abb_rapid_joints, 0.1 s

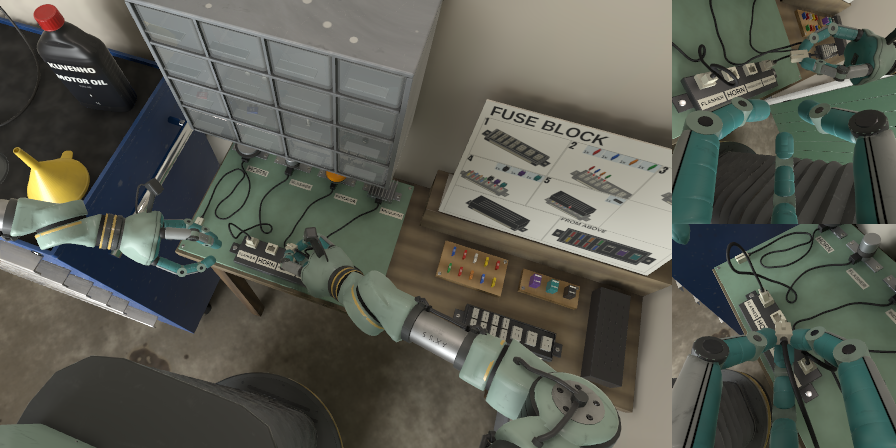R joints 67 42 -101 113 -148 28 -31, 470 -23 916, 33 71 -63, 56 -68 -47, 4, tips 0 -15 146, 11 8 146, -1 1 145. L joints 79 61 -121 121 -137 -1 17, 416 126 954, 31 -82 -49, 14 -47 87, 29, tips 0 23 146, 20 -11 146, -20 -11 147. Torso joints 452. Base. Camera 232 -192 1721, 37 14 -92, 34 -94 -1
T_ROB_R: MoveAbsJ [66.9,42.2,-101.3,113.5,-147.7,28.2,-31.3], vmax, fine, tool0;
T_ROB_R: g_MoveTo 4.2;
T_ROB_R: Set_thumb [0.0,-15.0,145.7];
T_ROB_R: Set_index [11.4,7.6,146.3];
T_ROB_R: Set_middle [-1.3,0.9,145.5];
T_ROB_L: MoveAbsJ [79.3,61.3,-121.0,120.8,-136.5,-1.5,16.6], vmax, fine, tool0;
T_ROB_L: g_MoveTo 29.4;
T_ROB_L: Set_thumb [0.0,22.7,146.2];
T_ROB_L: Set_index [19.6,-11.5,146.3];
T_ROB_L: Set_middle [-19.9,-11.0,147.1];
Set_torso [451.9];
Set_base [0.0,0.0,0.0];

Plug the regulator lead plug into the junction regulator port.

T_ROB_R: MoveAbsJ [67.0,35.8,-97.4,115.6,-153.8,53.8,-21.4], vmax, fine, tool0;
T_ROB_R: g_MoveTo 2.6;
T_ROB_R: Set_thumb [0.0,-1.5,138.5];
T_ROB_R: Set_index [-7.8,-4.2,134.2];
T_ROB_R: Set_middle [15.0,-8.9,132.4];
T_ROB_L: MoveAbsJ [77.8,63.5,-119.8,121.9,-136.1,-0.3,16.3], vmax, fine, tool0;
T_ROB_L: Set_thumb [0.0,22.1,145.9];
T_ROB_L: Set_index [19.9,-10.9,146.4];
T_ROB_L: Set_middle [-19.7,-11.0,147.1];
Set_base [0.0,0.1,0.0];
